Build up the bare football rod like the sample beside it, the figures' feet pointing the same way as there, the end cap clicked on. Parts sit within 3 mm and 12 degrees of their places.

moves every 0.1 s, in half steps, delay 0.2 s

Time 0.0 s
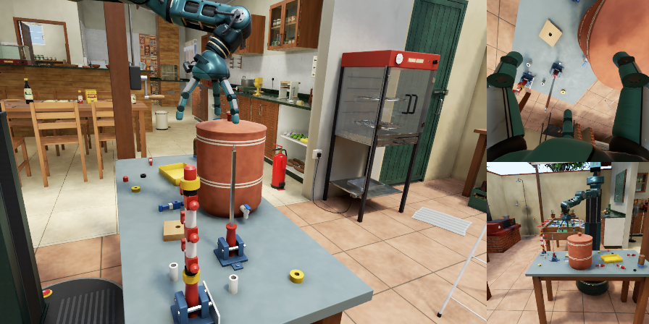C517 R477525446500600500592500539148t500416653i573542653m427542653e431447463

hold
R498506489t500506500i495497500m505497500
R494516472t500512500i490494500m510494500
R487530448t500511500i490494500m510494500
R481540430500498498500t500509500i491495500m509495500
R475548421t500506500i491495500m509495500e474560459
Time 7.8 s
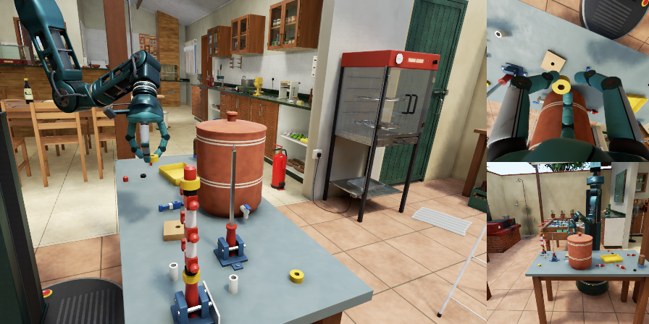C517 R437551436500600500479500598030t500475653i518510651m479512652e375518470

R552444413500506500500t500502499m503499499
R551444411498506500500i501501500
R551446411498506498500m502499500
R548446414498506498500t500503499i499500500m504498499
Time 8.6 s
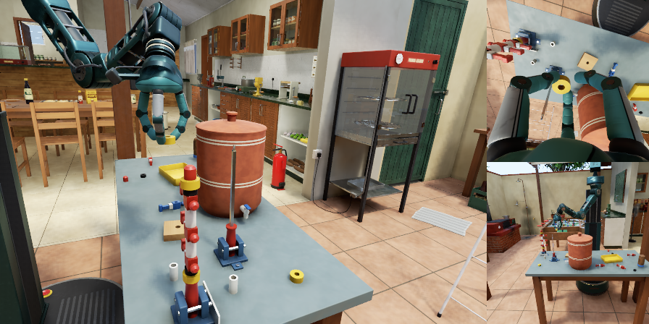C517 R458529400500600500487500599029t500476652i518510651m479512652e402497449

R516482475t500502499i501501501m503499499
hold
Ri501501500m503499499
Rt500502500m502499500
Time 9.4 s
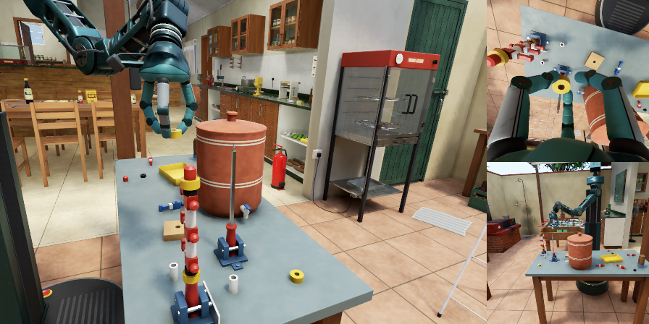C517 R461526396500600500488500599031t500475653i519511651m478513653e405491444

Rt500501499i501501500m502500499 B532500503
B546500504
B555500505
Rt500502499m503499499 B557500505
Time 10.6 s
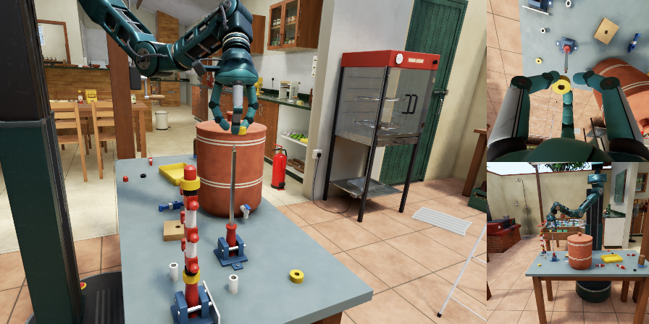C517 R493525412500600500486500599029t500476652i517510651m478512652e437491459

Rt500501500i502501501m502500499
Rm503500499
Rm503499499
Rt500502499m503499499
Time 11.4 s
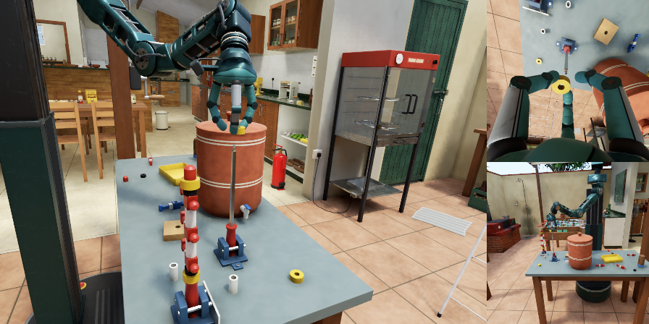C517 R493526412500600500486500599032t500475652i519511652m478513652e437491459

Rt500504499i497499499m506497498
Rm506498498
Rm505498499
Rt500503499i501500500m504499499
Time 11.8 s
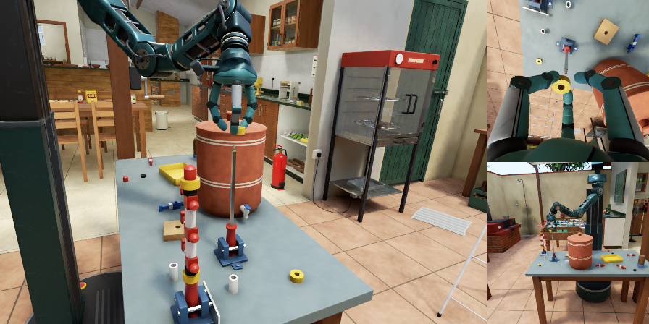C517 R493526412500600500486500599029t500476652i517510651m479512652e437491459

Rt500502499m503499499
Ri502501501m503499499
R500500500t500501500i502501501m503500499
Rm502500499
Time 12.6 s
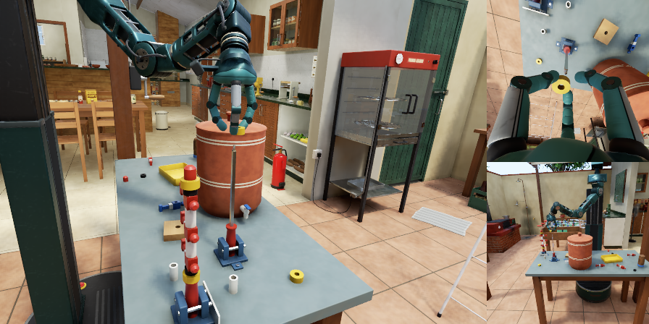C517 R493526412500600500486500599032t500475653i520511652m478513652e437491459

R486526505
R488534505
R495536503
R500532502
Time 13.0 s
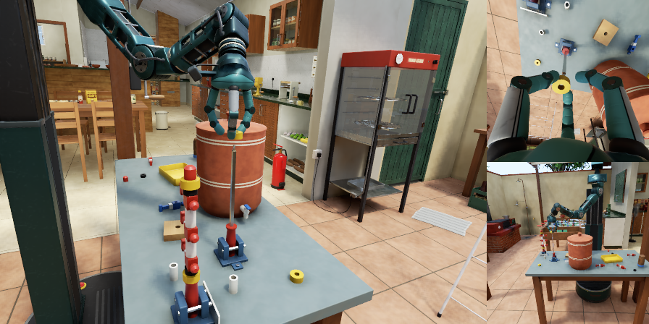C517 R491530412500600500486500599032t500475653i520512652m478513653e435494460

R500526500
R500522500
R500520500500500498500
R500520500498500493500
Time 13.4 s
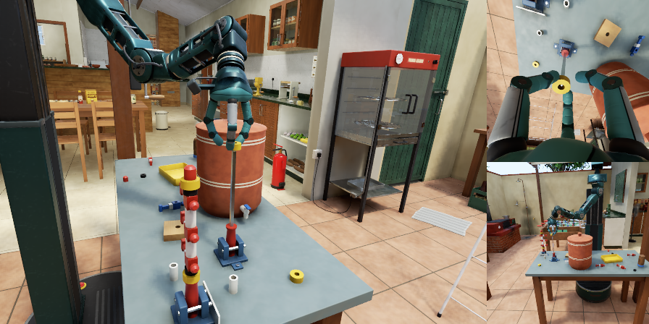C517 R491536412500600500486500599032t500475653i520512652m478513653e433496461

R498524500493500486500
R496534501489500477500
R495542503489500470500
R495546503486500466500
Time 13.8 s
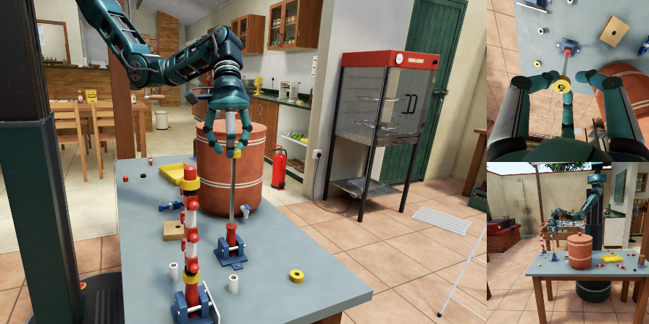C517 R491541412509600496486505599032t500475653i520512652m478513653e428502464

R496546501486500464500
R496548501486500464500
R496550501486500464500
R495552503485500468500
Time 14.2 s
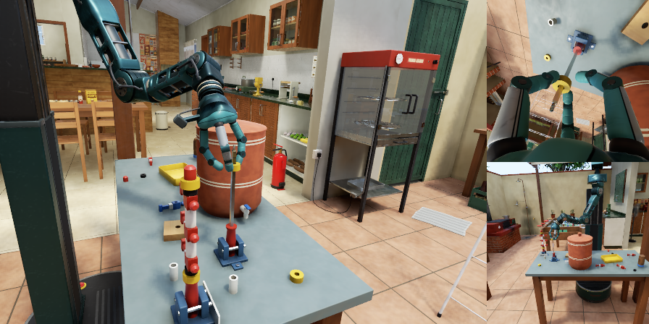C517 R491551412533594487489518598032t500475653i520512652m478513653e414512470

R496556501488500472500
R498572501494500482500
R500590500
R500598500
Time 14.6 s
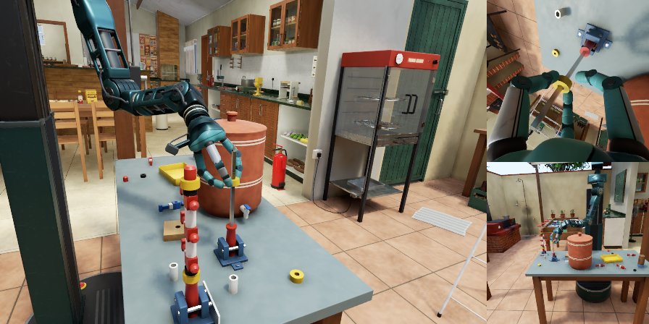C517 R491563412550584480493527596032t500475653i520512652m478513653e405517476

R500594500
R500574502
R500552502
R502532500
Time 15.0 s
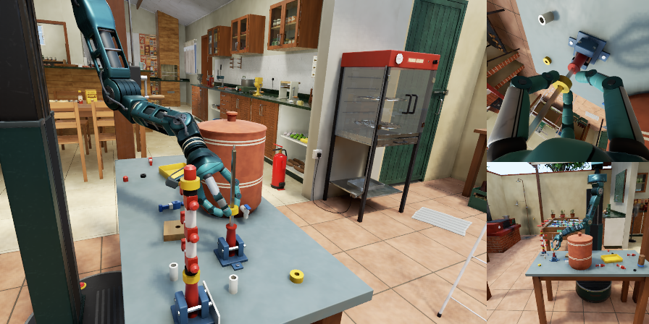C517 R491582413551584480493527596032t500475653i520512652m478513653e407516474

R500524500
R500512500t500501500m501500500
Rt500499500m499500500
Ri501501500m499501500
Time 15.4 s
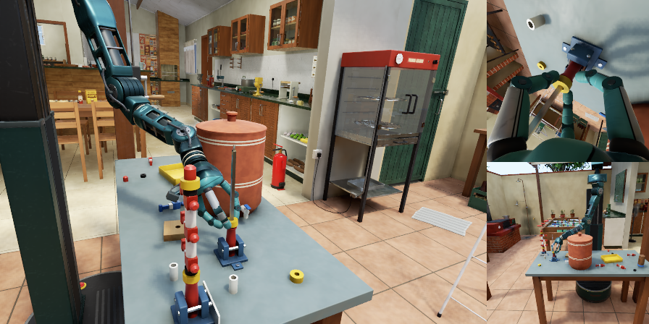C517 R491587413551584480494527596033t500475653i520512652m478513653e410515473

Rt500498500i502501500m498501500
Rt500497500i503502500m498501500
Rt500494500i505503500m496502500
Rt500496500
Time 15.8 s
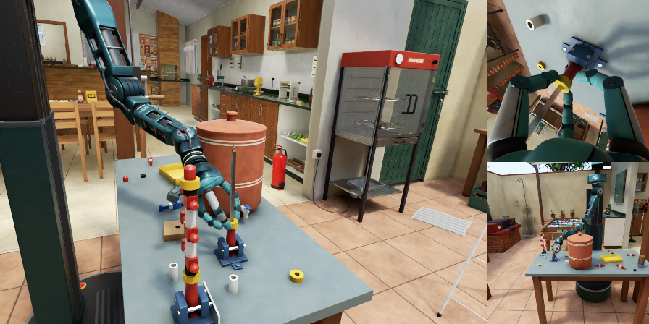C517 R491587413551584480494527596037t500473653i522513652m476514653e410515473

Ri503502501
Ri502501501
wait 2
R482488508498500500500t500498500i502501500m499501500
R461474515t500502499i499500499m502499499
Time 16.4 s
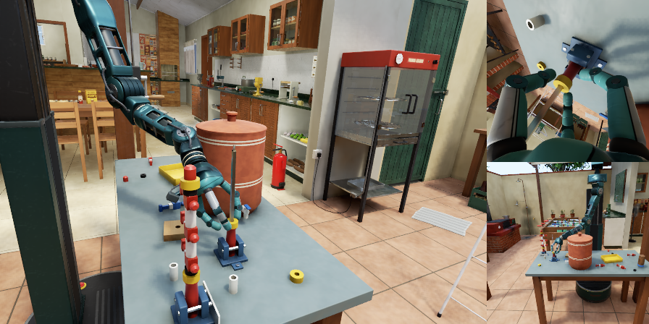C517 R491587413551584480494527596045t500469653i526515653m473516653e410515473

R443452529498500501500t500506498i495497498m506496498
R441432541498496501500t500503500i498499500m503498500
R450418552498492501500t500502499i498499499m503498499
R462410555496490501500t500505499i494497499m506497498
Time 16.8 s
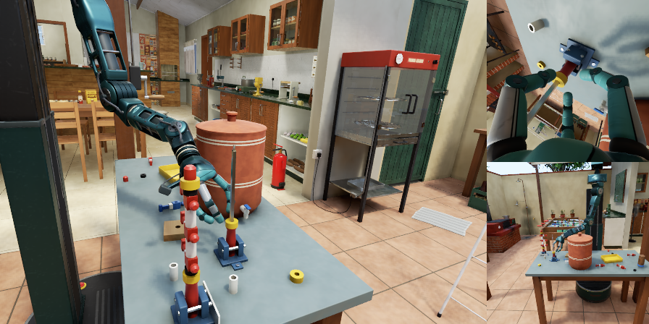C517 R483580417550584479493528596039t500472652i524514651m476514652e396521481

R470406556495490503500t500499500i500500501m499501500
R470406556495490503500t500498501
R472406557495490503500
R471408561495488505500
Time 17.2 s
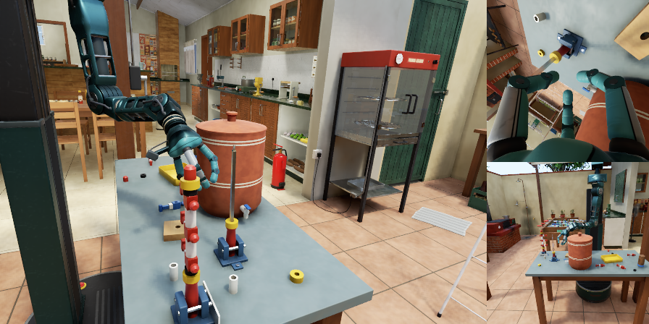C517 R474561428550584480487531594035t500474652i522513652m478513651e384523489

R473414568494486507500
R475420576492482506500
R479430585492478508500
R481442596489472512500
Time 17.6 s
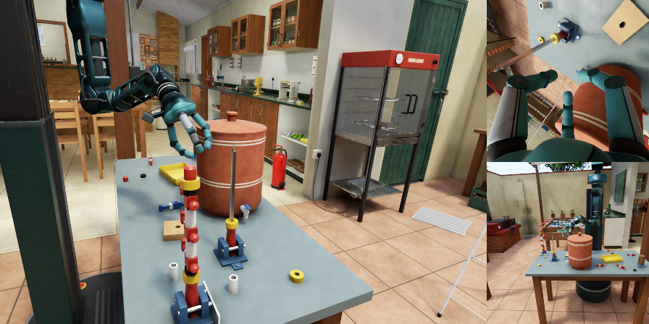C517 R468541443549585480475535590039t500472652i524514653m475514652e378523492

R485454603488468514500
R488466608486466515500
R493478612486464517500
R497488614487462518500
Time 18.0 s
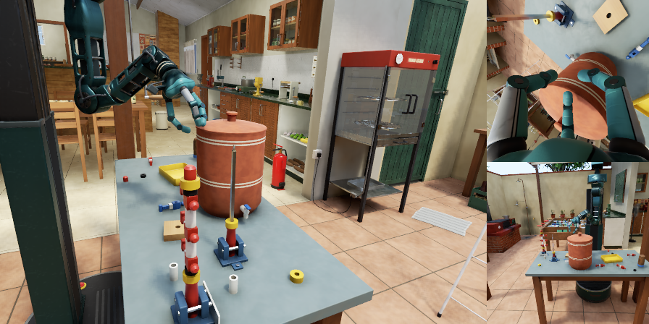C517 R464531461546587483457539581039t500472652i524514653m475514652e374523492

R501496615487460518500
R503502614487460518500
R505510616487458518500
R505514616490458516500
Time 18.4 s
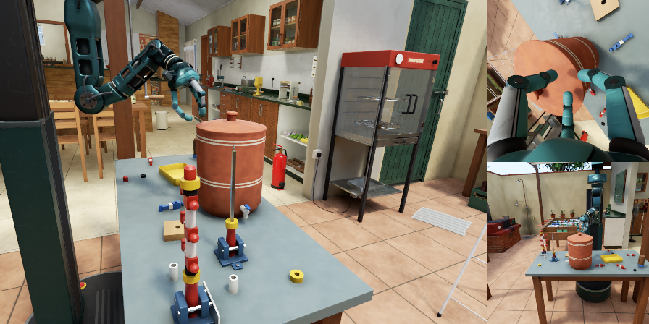C517 R463529487539591485430540559039t500472652i524514653m475514652e377523492

R505518614492458517500
R505520614492458517500
R505522614492458517500
R505522614494460515500
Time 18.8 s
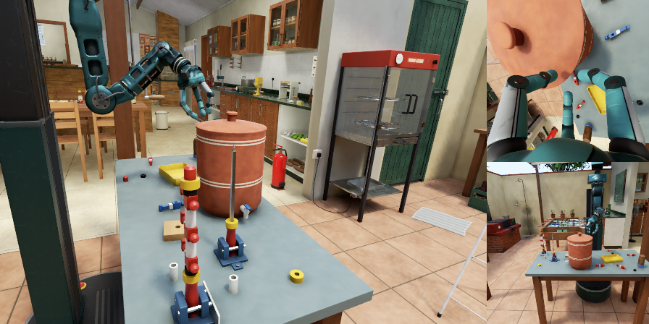C517 R463532507533594488414535536039t500472652i524514653m475514652e384523495

R503524614496460516500
R504526612496460516500
R504528610497462514500
R504530610497464512500
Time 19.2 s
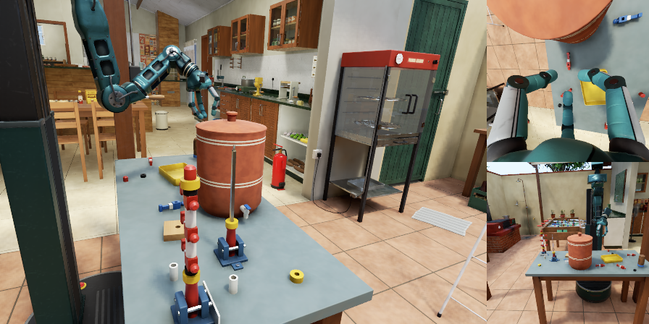C517 R464537531525596491404526508039t500472652i524514653m475514652e391522503

R502534610499466512500
R502536610499466512500
R503538608501468513500
R503540608501470513500
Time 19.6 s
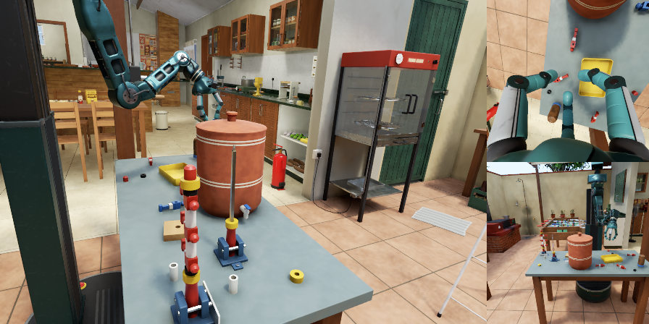C517 R464544554518598494403516483039t500472652i524514653m475514652e397519512

R503542606502470511500
R505542606502470511500
R503544604503472511500
R503544604503472511500
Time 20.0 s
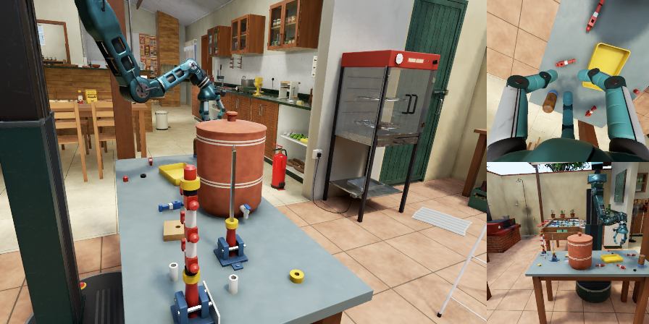C517 R464552576510599496408508461039t500472652i524514653m475514652e403513523

R503542597504474509500
R503536587504476507500
R503528564505482505500
R502518544503488503500
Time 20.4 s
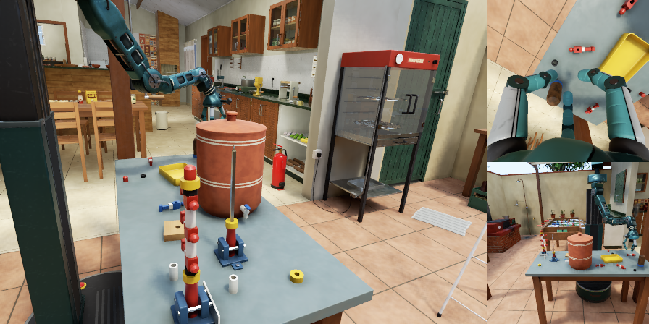C517 R464562599502600498418501443039t500472652i524514653m475514652e410504536

R504508519
R502502507502498500500
R500500498
hold
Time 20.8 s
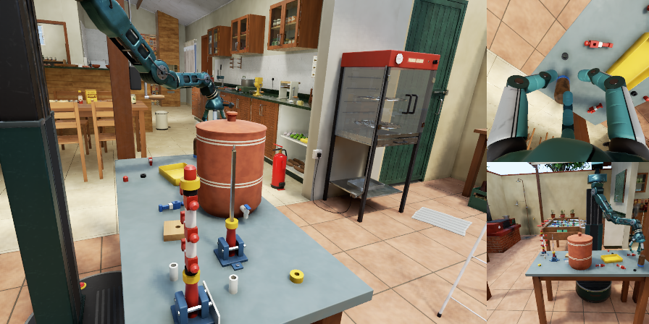C517 R465565605501600499421500438039t500472652i524514653m475514652e413499540

R500500498
hold
R502508500e500508500
R500520500e500520500
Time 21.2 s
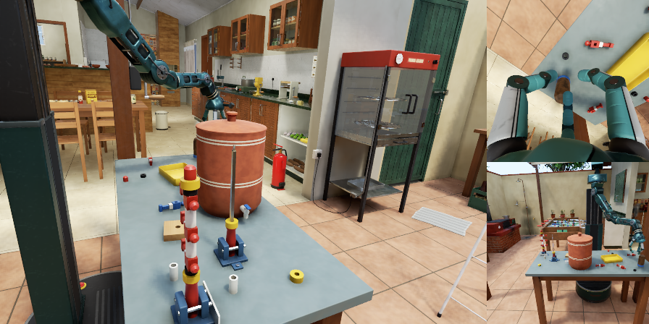C517 R465565604501600500421500438039t500472652i524514653m475514652e413500540

R500534498e500536500
R500546500e500542500
R500558500e502544500
R500552500e500542500
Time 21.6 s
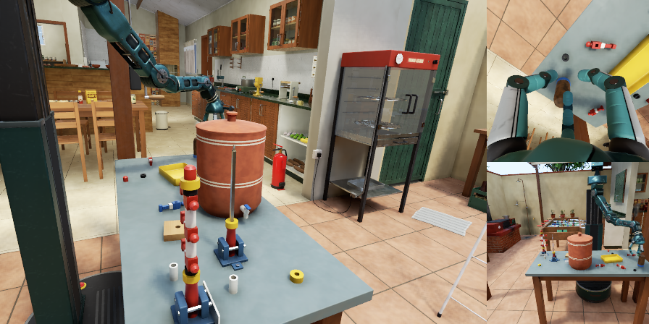C517 R465571604501600500421500438039t500472652i524514653m475514652e413506540

R500546500e500542500
R500540500e500542500
R500542500e500544500
R500544500e500544500
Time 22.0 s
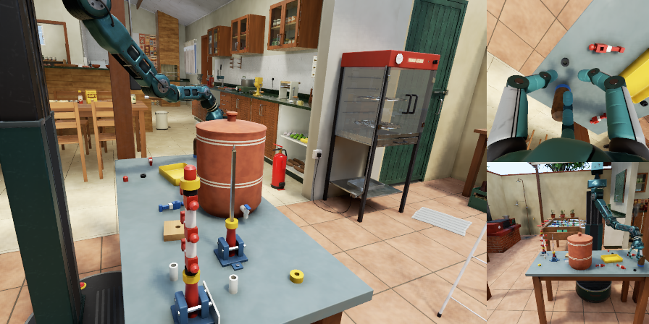C517 R465581604501600500421500438039t500472652i524514653m475514652e413514540

R500542500e500544500
R500540500e500544500
R500542500e500544500
R500542500e500544500
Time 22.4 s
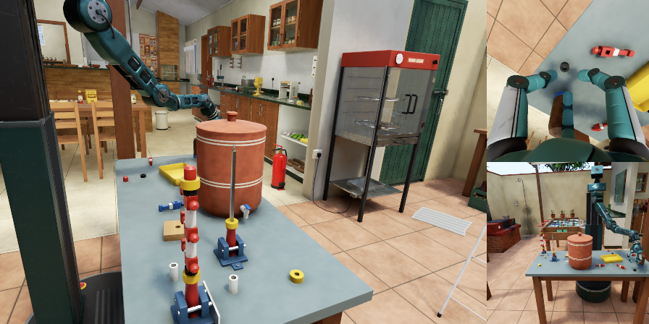C517 R465591604501600500421500438039t500472652i524514653m475514652e413523540

R500532500e499546498
R500518500e499534498
hold
hold
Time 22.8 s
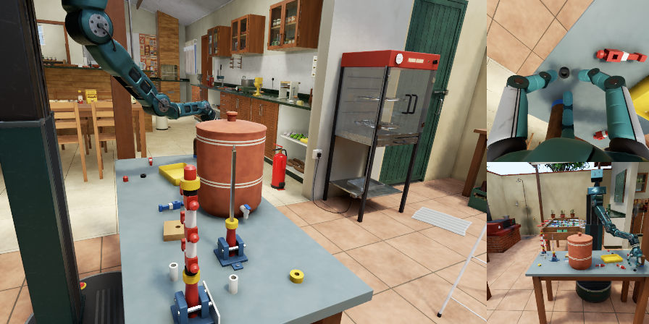C517 R465597604501600500421501438039t500472652i524514653m475514652e413532540

hold
hold
hold
R500500500501502502500
hold
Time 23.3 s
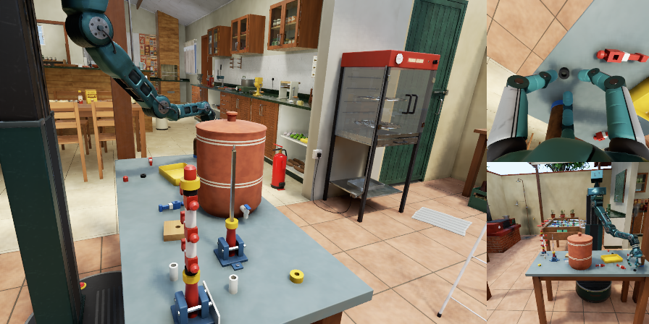C517 R465597604501600500421500438039t500472652i524514653m475514652e413532540

hold
R502500500
hold
R500500500
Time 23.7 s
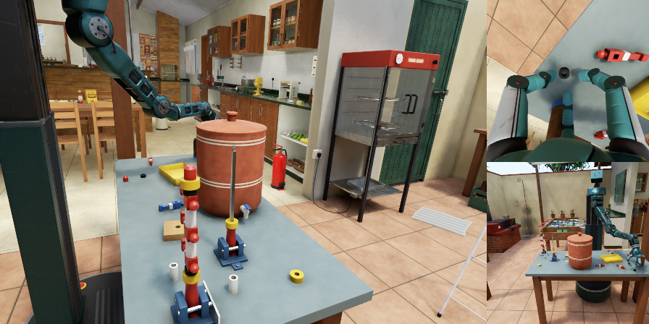C517 R465597604500600501421500439039t500472652i524514653m475514652e413532540

hold
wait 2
R498518500
R497534497498500500500
R497544497
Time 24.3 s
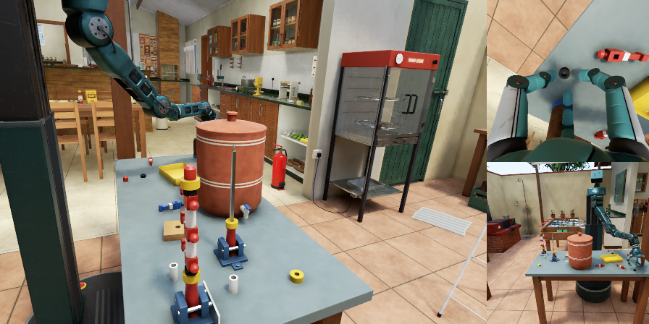C517 R465597605500600501421500439039t500472652i524514653m475514652e413532540

R498544500t500503500i497498500m502499500
R498536500t500505500i495497500m504498500
R500524500t500505500
R500512500t500505500i495497500m504498500
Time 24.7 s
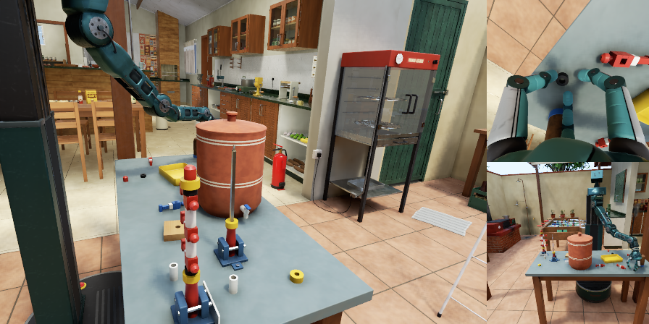C517 R464607604500600500421499439035t500474652i522513653m477513652e414530542

Rt500504500i497498500m504498500
hold
Rt500502499i496498498m503498499
Rt500505498i493496497m506497497
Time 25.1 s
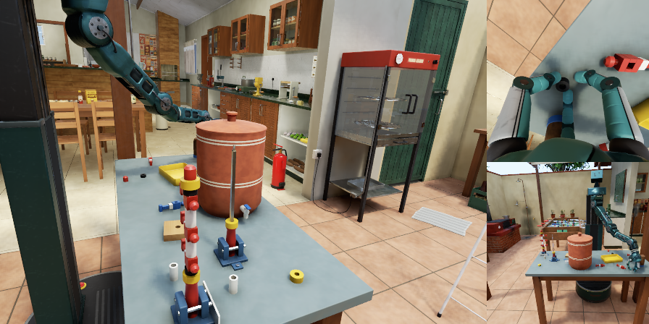C517 R464608604500600500421500439027t500479653i518510653m480511652e414529542

hold
Rt500506498i495497498m506496498
hold
R499498498
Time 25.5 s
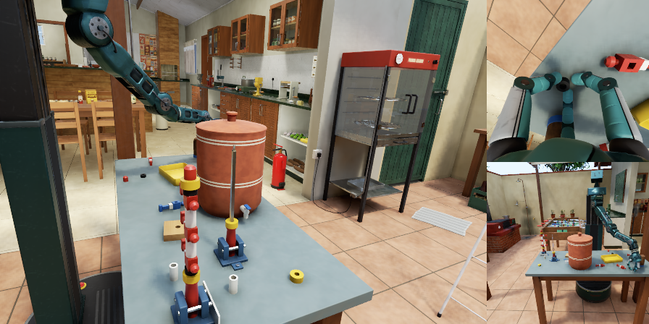C517 R464608604500600500421500439020t500480652i512507650m482511651e414530542

R498484500500498500500
R502464499
R510436494500502500500t500504499i501501501m504497498
R520416484498506500500t500503499i502501501
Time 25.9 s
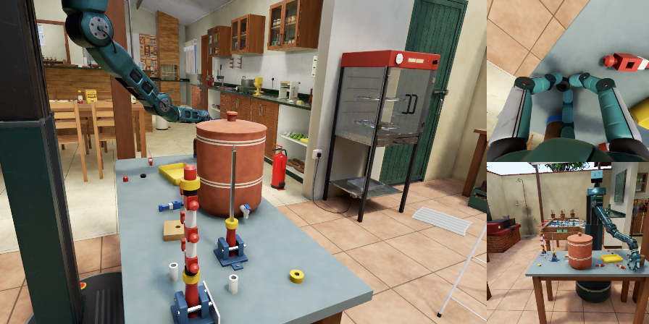C517 R464605604500600500421500438018t500480652i510506649m482511652e413531541

R534408471498510500500m503498498
R549408458496516501500t500502499i503502501m502499499
R559412453494518501500m501499499
R561412451494518501500
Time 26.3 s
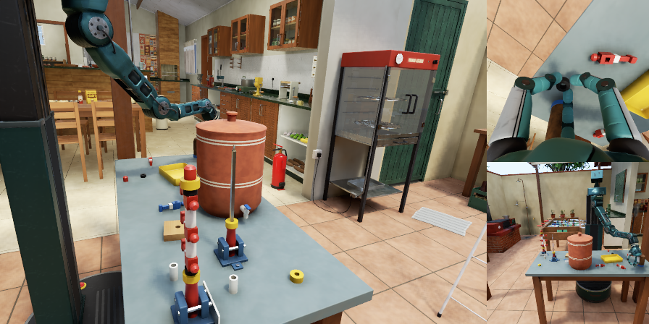C517 R469589600501600499418500442020t500480652i512507650m481511652e415533538

R559416451494518501500t500504499i499500500m504497499
R558414448494520499500t500505498i497498499m506496498
R555418441494524499500
R553422435494526499500t500505498
